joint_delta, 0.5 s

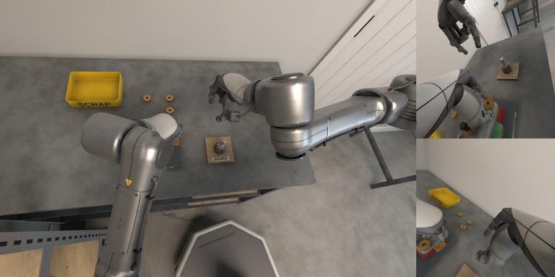R joints 54 30 -73 119 20 -89 97, 573 28 1048, 3 17 -98, 100 -1 3, 22, tips 14 24 134, 17 78 135, 7 47 80, -11 43 71. L joints 14 20 -16 117 44 -88 -24, 542 167 957, 0 0 -100, -51 86 0, 16, tips 15 -28 134, 17 -74 136, 7 -47 80, -11 -44 71. Torso joints 886. Base. Camera 329 208 1506, 33 -26 -91, -33 -93 15

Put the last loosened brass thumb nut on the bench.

R500500500500500500500499i500500500m500500500r500500500 L500500500500500500500484t501490498i501514497m500500498r500500498 B500500500
